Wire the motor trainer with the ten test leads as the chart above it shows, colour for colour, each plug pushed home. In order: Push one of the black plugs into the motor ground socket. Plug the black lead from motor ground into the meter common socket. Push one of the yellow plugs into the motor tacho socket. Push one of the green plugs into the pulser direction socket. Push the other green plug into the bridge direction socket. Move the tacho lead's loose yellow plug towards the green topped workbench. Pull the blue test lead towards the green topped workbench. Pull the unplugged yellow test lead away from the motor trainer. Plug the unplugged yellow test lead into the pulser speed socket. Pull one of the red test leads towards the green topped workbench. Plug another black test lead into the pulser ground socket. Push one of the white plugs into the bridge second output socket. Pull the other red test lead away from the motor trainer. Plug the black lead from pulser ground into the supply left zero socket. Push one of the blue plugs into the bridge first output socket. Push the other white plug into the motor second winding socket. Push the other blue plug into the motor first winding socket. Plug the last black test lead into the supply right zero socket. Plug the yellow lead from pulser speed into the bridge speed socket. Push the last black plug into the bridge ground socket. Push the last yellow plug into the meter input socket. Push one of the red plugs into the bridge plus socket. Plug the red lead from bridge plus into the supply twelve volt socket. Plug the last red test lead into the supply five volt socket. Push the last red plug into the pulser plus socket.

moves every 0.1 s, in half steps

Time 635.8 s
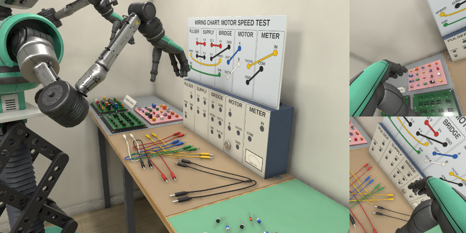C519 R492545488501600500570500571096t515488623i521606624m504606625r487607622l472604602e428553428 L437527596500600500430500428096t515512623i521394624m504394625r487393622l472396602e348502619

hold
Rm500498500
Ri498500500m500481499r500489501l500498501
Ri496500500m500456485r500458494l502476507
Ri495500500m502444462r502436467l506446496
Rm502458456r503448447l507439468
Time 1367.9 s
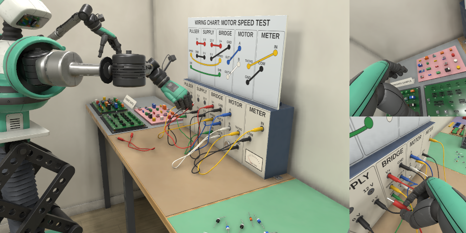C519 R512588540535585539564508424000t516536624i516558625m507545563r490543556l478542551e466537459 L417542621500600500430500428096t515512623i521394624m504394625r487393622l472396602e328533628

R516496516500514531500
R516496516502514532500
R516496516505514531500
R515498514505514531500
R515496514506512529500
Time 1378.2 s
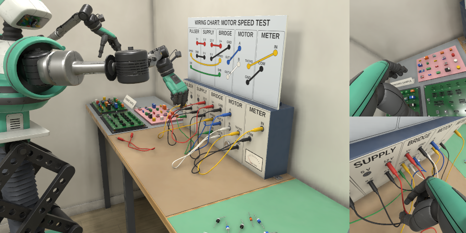C519 R501588549492594533578526444008t515531624i515563626m507544574r490540566l478539559e467535465 L418542621500600500430500428096t515512623i521394624m504394625r487393622l472396602e328533628

R443542522491446495500
R439540517491446495500
R437538511492446493500
R435534508495446492500
R431532506495446492500
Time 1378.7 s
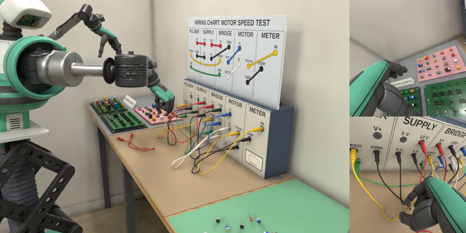C519 R485598552485597520597518485008t515531624i515563626m507544574r490540566l478539559e467538462 L417542621500600500430500428096t515512623i521394624m504394625r487393622l472396602e328533628

R430528500495446492500
R429528497496446491500e494502475
R429526497498446492500
R428524496499446490500
R427526494499446490500
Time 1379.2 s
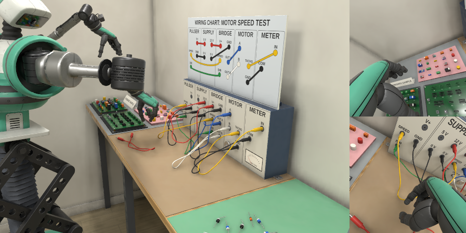C519 R469604552486598510596511527008t515531624i515563626m507544574r490540566l478539559e465539457 L417542621500600500430500428096t515512623i521394624m504394625r487393622l472396602e328533628

R429526495501448491500
R430526496501448491500
R433524495502450492500
R438522495502454492500
R445520495504462493500
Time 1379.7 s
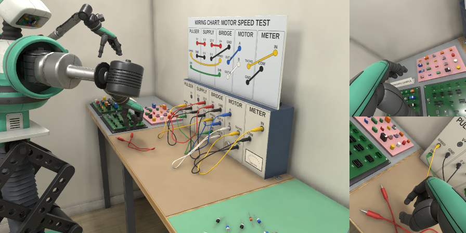C519 R450611550492600505572502569008t515531624i515563626m507544574r490540566l478539559e464542452 L417542621500600500430500428096t515512623i521394624m504394625r487393622l472396602e328533628

R451520496503470495500
R464532497503484499500e501506505
R478542498502494501500
R491530499
R498512499500500500500
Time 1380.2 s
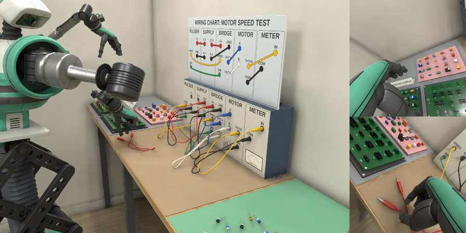C519 R444619550492600506565500576008t515531624i515563626m507544574r490540566l478539559e464545453 L417542621500600500430500428096t515512623i521394624m504394625r487393622l472396602e328533628

R500500500
hold
R497502501
R488510512500504500500
R481518521502506501500
R482528519502506501500
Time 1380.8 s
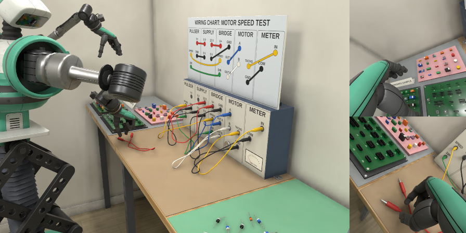C519 R442621552492599507566500575008t515531624i515563626m507544574r490540566l478539559e465546457 L417542620500600500430500428096t515512623i521394624m504394625r487393622l472396602e328533628

R489534510
R496530502500504500500
R497522501
R500512500
R500504500
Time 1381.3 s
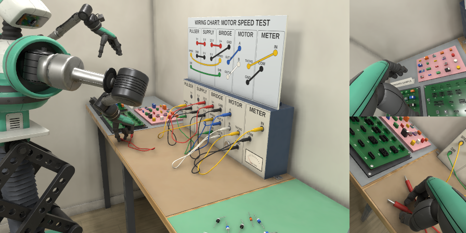C519 R440627553492599507568500573007t515531624i515563626m507544574r490540566l478539559e465550461 L417542620500600500430500428096t515512623i521394624m504394625r487393622l472396602e328533628

hold
hold
Rt500504500i500494500
hold
Ri501493500
Rt500504500i501491499
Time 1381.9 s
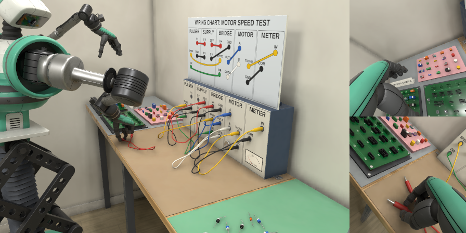C519 R441627554493599508568499573003t515534624i515560627m507544574r490540566l478539559e465550461 L417542621500600500430500428096t515512623i521394624m504394625r487393622l472396602e328533628

Ri501491499
Rt500499500i501493498
Rt501504499i502490497m500500499r500500499l501500499
Rt501508497i502489496m500500497r500500497l501500497
Rt501510497i501493497
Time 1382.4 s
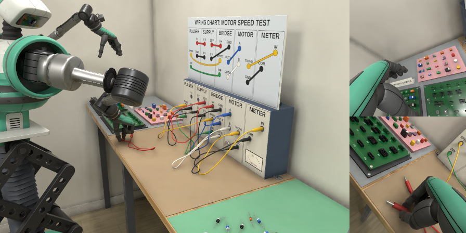C519 R441627554493599508568499573001t515533625i516554626m507544572r491540564l479539558e465550461 L417542621500600500430500428096t515512623i521394624m504394625r487393622l472396602e328533628

Rt501509497i501494497m500500497r500500497
Ri501494497m500500497r500500497l500500498
Ri501494497m500500497l500500498
Ri501494497m500500497r500500497l500501498
Rm500500497r499500497l500501498
hold
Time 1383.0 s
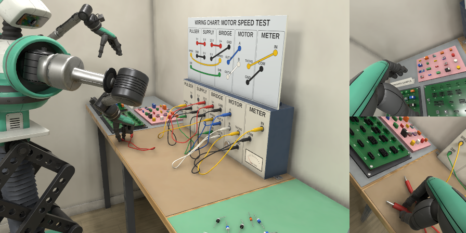C519 R441627554493599507568500573001t515533624i516554626m507544567r490540560l479540554e465550461 L417542621500600500430500428096t515512623i521394624m504394625r487393622l472396602e328533628

Rm500500497r500501498l500501498
hold
Rt502513496i501493497m500501498r500501498l500501498
R498500496t502514496i501492497r500501498
Rt502513496i502492496m500501499
R498498499t502512497r499501499
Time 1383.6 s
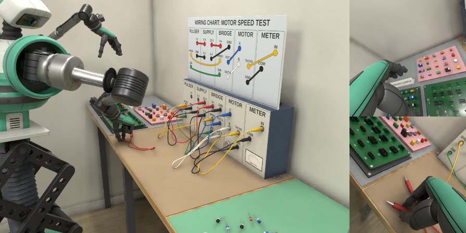C519 R440627553492599507568500573001t515533624i516554626m507545563r490541557l478541551e465550461 L417542621500600500430500428096t515512623i521394624m504394625r487393622l472396602e328533628

R498496499
R500494500
R500488500
R500484500
R504476500502504501500
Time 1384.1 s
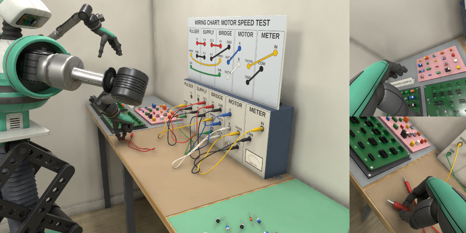C519 R440625553492599507568500573001t516535624i517556626m507545563r490542556l478541551e465549461 L417542621500600500430500428096t515512623i521394624m504394625r487393622l472396602e328533628

R516466500503514502500e501482491
R527454502506526506500
R536448503508534507500
R544448501509536505500t502511496r500501499
R548450501510538503500
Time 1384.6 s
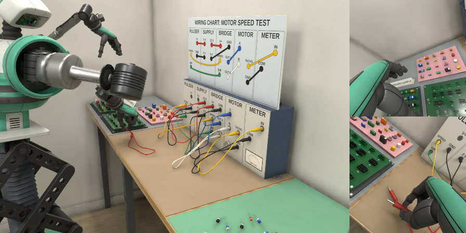C519 R446615554491599514581500559001t516535624i517556626m507545563r490542556l478541551e465545457 L417542621500600500430500428096t515512623i521394624m504394625r487393622l472396602e328533628

R550452502510538503500
R551452500510540503500
R551452500509540505500
R551454500509538505500
R551456500508538502500
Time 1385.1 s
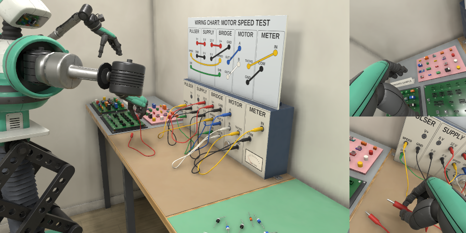C519 R459603554493597525596499528001t516535624i517557626m507545563r490543556l478541551e465542455 L417542621500600500430500428096t515512623i521394624m504394625r487393622l472396602e328533628

R551460500509538501500e504484509
R550464497511540502500
R550468497511538502500
R550470497511538502500
R550470497511538502500
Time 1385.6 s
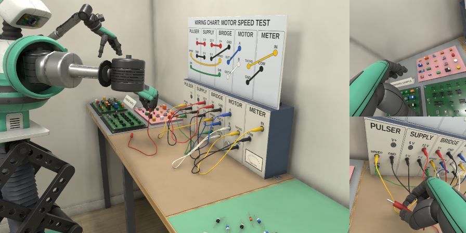C519 R472593554501594535600500495001t516535624i517557626m507545563r490543556l478541551e465540457 L417542621500600500430500428096t515512623i521394624m504394625r487393622l472396602e328533628

R553470497511540502500
R553470497511540502500
R552474498511538502500
R550478497510538499500
R550488497508538498500
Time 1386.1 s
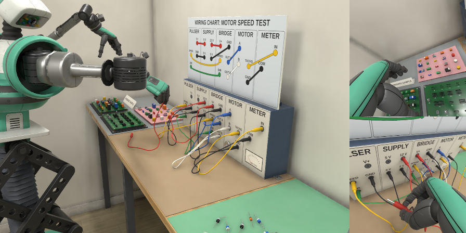C519 R486586554513590541592505462001t516535624i517557626m507545563r490543556l478541551e466539461 L417542621500600500430500428096t515512623i521394624m504394625r487393622l472396602e328533628

R549500499509540496500e507498532
R549508499509540496500
R549510499509540493500
R548512498508538495500
R545512499508536495500
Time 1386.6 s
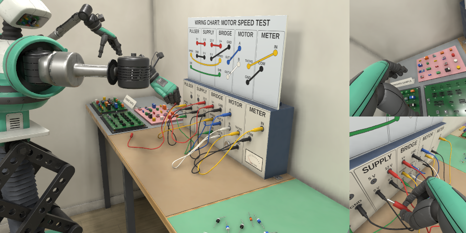C519 R501587553532586540571506430001t516535624i517557626m507545563r490543556l478541551e468540468 L417542621500600500430500428096t515512623i521394624m504394625r487393622l472396602e328533628

R533510499505526496500
R516504500502514497500
hold
R498498499500500500500
hold
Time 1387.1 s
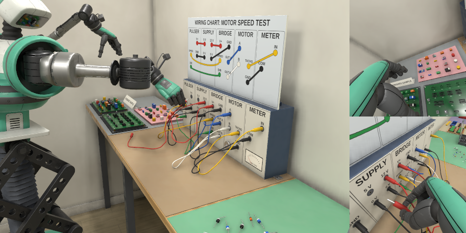C519 R506588553538584538562507422001t516535624i517557626m507545563r490543556l478541551e468541472 L417542621500600500430500428096t515512623i521394624m504394625r487393622l472396602e328533628

hold
R506498506500504512500
R513496513502510524500
R517496515502514532500
R517498515504514533500
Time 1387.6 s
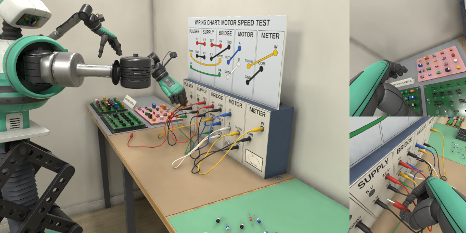C519 R507588555529588537556516419001t516535624i517557626m507545563r490543556l478541551e468541475 L417542621500600500430500428096t515512623i521394624m504394625r487393622l472396602e328533628

R517498515505514531500e501492526
R517496515506514529500
R518496513506512529500
R517498515507510527500
R519498516506508517500
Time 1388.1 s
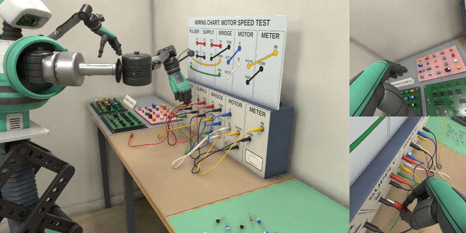C519 R511587559509592539540533415001t516535624i517557626m507545563r490543556l478541551e468540483 L417542621500600500430500428096t515512623i521394624m504394625r487393622l472396602e328533628

R520498517
R520498514
R518498509
hold
R504500500
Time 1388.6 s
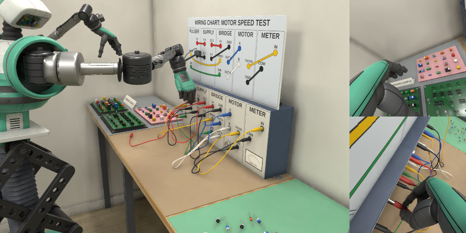C519 R515587562507591540538535414001t516535624i517557626m507545563r490543556l478541551e468540488 L417542621500600500430500428096t515512623i521394624m504394625r487393622l472396602e328533628

R500500500
hold
Rt503514495i501486495r500500501
R500498500500502500500t504522491i503478491m500500501
R500498500499506502500t504527488i505473488
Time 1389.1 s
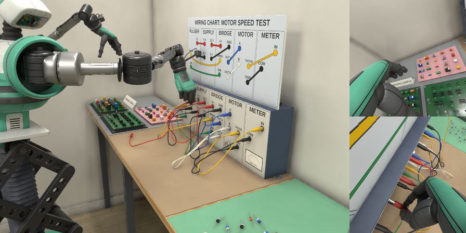C519 R515587562507591540538535414000t516535624i516556626m507545563r490543556l478541551e468540488 L417542621500600500430500428096t515512623i521394624m504394625r487393622l472396602e328533628

R502500501498508503500t504527488m499500500
R503500502498508503500t504527488i505473487m500500499r500501499
R505500503
R508498502
R510498503
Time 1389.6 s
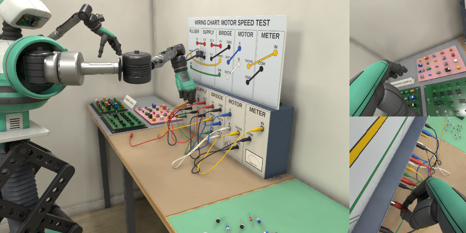C519 R516587562507592539532535412000t515536623i516556626m507545563r490543556l478541551e467540491 L417542621500600500430500428096t515512623i521394624m504394625r487393622l472396602e328533628

R513498505
R514500508
R514500508
R512502507
R510504506t509526488
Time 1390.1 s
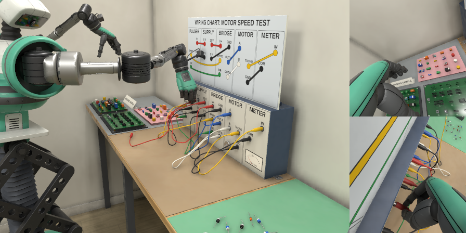C519 R517587563507592539532535412000t513537623i516556626m507545563r490543556l478541551e467540492 L417542620500600500430501428096t515512623i521394624m504394625r487393622l472396602e328533628

hold
hold
R510500503t510530485i507468483
R510498503t511534482i508464480
R511498504t511535481i508463479
R513500505
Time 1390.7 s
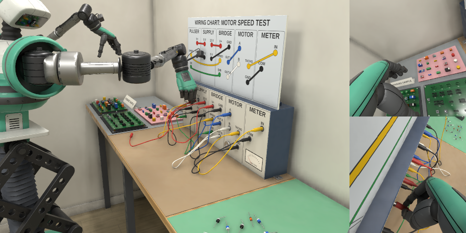C519 R517587563506592539532535412000t513538623i516556626m507545563r490543556l478541551e467540492 L417542620500600500430500428096t515512623i521394624m504394625r487393622l472396602e328533628

R515500506
R516500508
R515502506t507532483i509461476
R512504507
R509504505
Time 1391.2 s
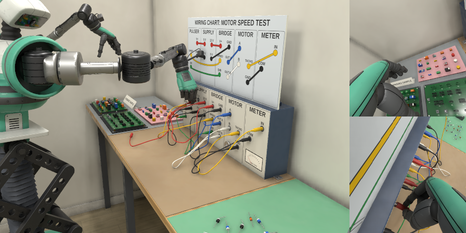C519 R517587563507592539532535412000t511538622i516556626m507545563r490543556l478541551e467540493 L417542620500600500430501428096t515512623i521394624m504394625r487393622l472396602e328533628

hold
R509504505501500498500
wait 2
R507502504
R507500504
R509500505
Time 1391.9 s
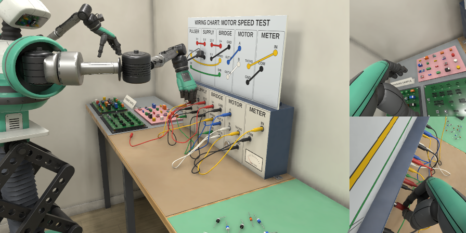C519 R517587563507592539532535412000t511538622i516556626m507545563r490543556l478541551e467540492 L417542620500600500430500428096t515512623i521394624m504394625r487393622l472396602e328533628

R510500506
R512500507
hold
R512502507
R510504506
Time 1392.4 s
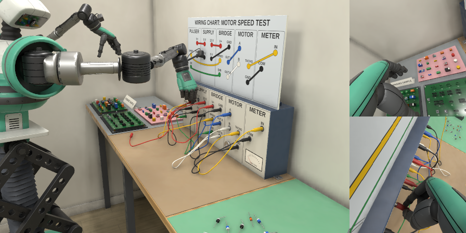C519 R517587563507592538532535412000t510538622i516556626m507545563r490543556l478541551e467540493 L417542620500600500430501428096t515512623i521394624m504394625r487393622l472396602e328533628

R508504507
R506504506
hold
Rt510533483
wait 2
R507502504t505518493i504479491
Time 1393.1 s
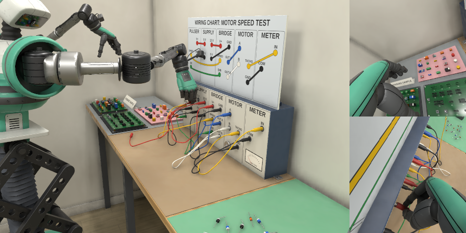C519 R517587563507592539532535412000t511538622i516556626m507545563r490543556l478541551e467540493 L417542620500600500430500428096t515512623i521394624m504394625r487393622l472396602e328533628

R505500503501498498500t499500500i500499500
R502498501502492497500t500499500i500501500
R495498497503488495500t500499500i500501500
R488498493503486495500t501499499i500501499e506494471
R485496491502486497500t501498499i500502499
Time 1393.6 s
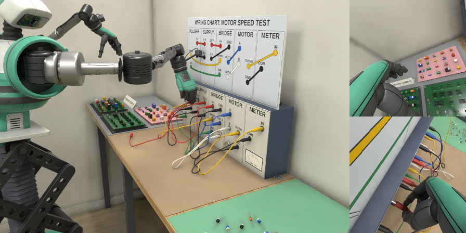C519 R516587562507591541540535415002t511535623i516559626m507545563r490543556l478541551e468540488 L418542621500600500430500428096t515512623i521394624m504394625r487393622l472396602e328533628

R486496492502486497500t500497499i499503499
R490498494500490496500t500498500
Rt502500501i500502500m500501503r500500503l500499503
Rt503500502i500501500m500500505r500498506
Rt503500502i500499500m500497506r500499504l501498506
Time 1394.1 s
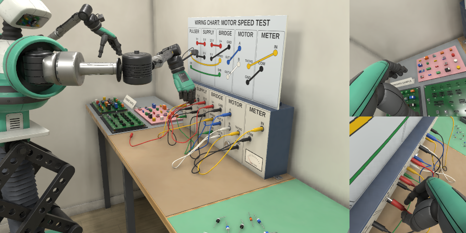C519 R514587561507591541545534418005t512533623i515562626m507545565r490543559l478541553e468539484 L417542621500600500430500428096t515512623i521394624m504394625r487393622l472396602e328533628

Rt502499501m499498506r500498505
Rt502501501i500497500m499499507r500498505l501499505
Rt502504500i501494500
Rt501504500
Rt500505500i500494500r500500501
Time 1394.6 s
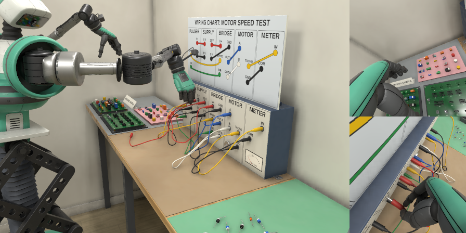C519 R514587561507591541545534418000t515536624i516557626m506543574r490540566l479539559e468539484 L417542621500600500430500428096t515512623i521394624m504394625r487393622l472396602e328533628

Rt500504500i500495500
Rt500500499i500497499
Rt501506497i502491496m500500499r500500499l500500499
Rt501506498m500500497r500501498l500500498
Rt501508498i501492498
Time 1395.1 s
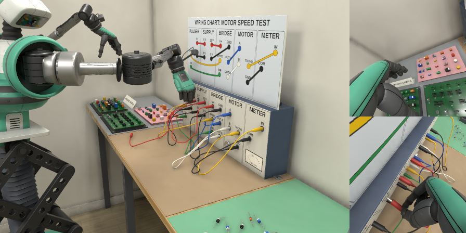C519 R514586561507591541545534418000t515539623i517551624m506543572r490540564l479539558e468539484 L417542621500600500430500428096t515512623i521394624m504394625r487393622l472396602e328533628

Rm500500497r500501498l500501498
R501500503
R504500505
R508498507t501505499r500500499
R511498509
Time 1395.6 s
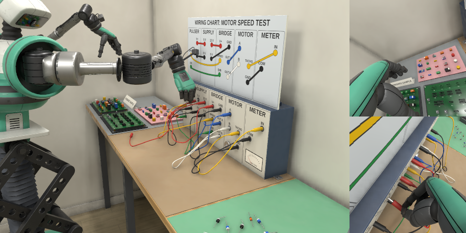C519 R515586561507591541545534418000t515540624i517551625m506543570r490541563l478540557e468539485 L417542620500600500430500428096t515512623i521394624m504394625r487393622l472396602e328533628

R513498510
R512498512i501494498
R512498512t501506498i501493497
R510500511t501507498i502491497l501500499
R507500511t501508497i502490496m500500499r500500499
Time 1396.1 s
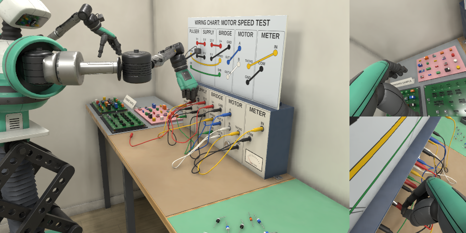C519 R518585563507591541545534417000t515541624i517552625m506543570r490541562l479540556e468539488 L417542620500600500430500428096t515512623i521394624m504394625r487393622l472396602e328533628

Rt501505499i501493498
hold
hold
Rt501505498m500500501
R502500501500500500500r500500501
hold
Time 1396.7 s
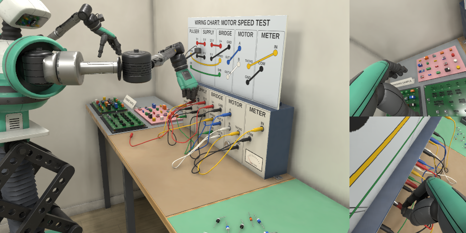C519 R518585563507591541545534417000t515541624i516552626m506543570r490541562l479540556e468539488 L417542620500600500430500428096t515512623i521394624m504394625r487393622l472396602e328533628

R501502503t501506498i502492497
Rt501508498i502491497m500500499r500500499
Rt501506498i502493497r500500499
Rt501505498i501493497
R497502501t500502498i500496498m500500501r500500501l500500501
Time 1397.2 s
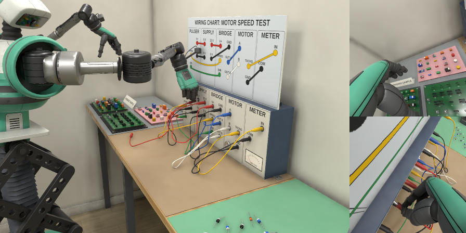C519 R518585563507591541545534417000t515541624i517552626m506543569r490541562l479540556e468539488 L417542620500600500430500428096t515512623i521394624m504394625r487393622l472396602e328533628

R490502494t500496500i499503500m500500503r500500502l500500502
R485504491t500490500i499510500m500500504r500499503l500499503
R487502490t500490501i498512501m500500504r500499503
R490498489i498511500r500500502
R490492489i499505500l500500501
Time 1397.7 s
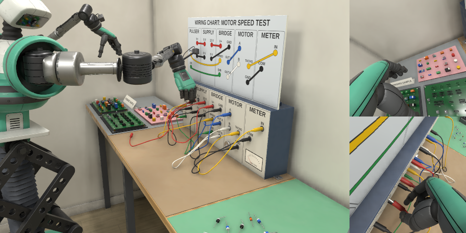C519 R515585561507591541545534417007t515531624i515563626m506543574r490540565l479539559e468539485 L417542621500600500430500428096t515512623i521394624m504394625r487393622l472396602e328533628

R488484486t500499500i500501500
R488474486
R488474486
R486480489
R490490494
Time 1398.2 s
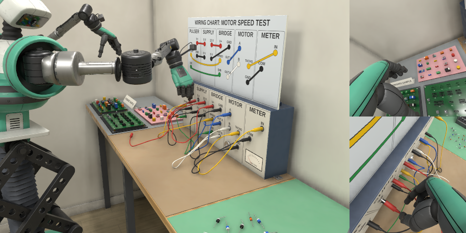C519 R512581558507591541545534417008t515530624i516564626m506543575r490540566l479539559e468538481 L417542621500600500430500428096t515512623i521394624m504394625r487393622l472396602e328533628

hold
hold
R493498500490502494500t500499501i499502500
R485498502482504487500t500497501i499504500
R481500505475506480500t500497500
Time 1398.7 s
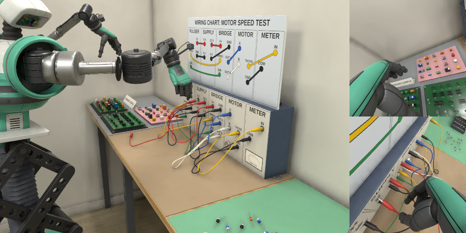C519 R511580557509592537545529416009t515530624i515564626m506543575r490540566l479539559e468537483 L418542620500600500430500428096t515512623i521394624m504394625r487393622l472396602e328533628

R484502504471506478500i500502500
R485500505470508475500
R484500504474508477500e493490543
R481502505480506483500e493482531
R480502502487502490500e496478523
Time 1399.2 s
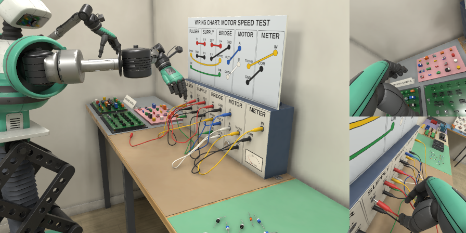C519 R507581558530595513542499409013t515527624i515567626m506543575r490540566l479539559e467535493 L417542621500600500430500428096t515512623i521394624m504394625r487393622l472396602e328533628

R487500499493502496500
hold
R499500497500500500500
hold
hold
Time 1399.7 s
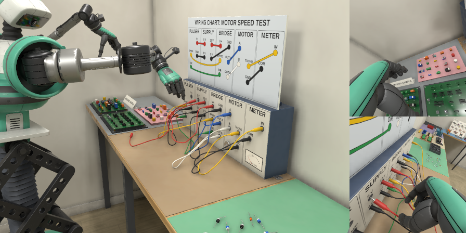C519 R505581557532594510542495409013t515527624i515567626m506543575r490540566l479539559e467534494 L417542621500600500430500428096t515512623i521394624m504394625r487393622l472396602e328533628

R511502504505500503500t500502500i499498500
R524504507513500510500t501505499i501495499m500500499
R531504507521500515500t500502500i500499500
R532504505526500518500
R530504504531498518500
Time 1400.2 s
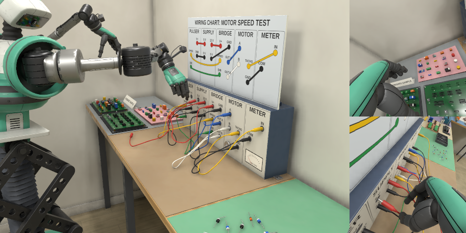C519 R509582559525595519542508409009t515530624i516564625m506543574r490540566l479539559e467535491 L417542621500600500430500428096t515512623i521394624m504394625r487393622l472396602e328533628

R529506506531498518500m500500501
R526510506527500516500
R524514510522500513500
R513520510
R501524510
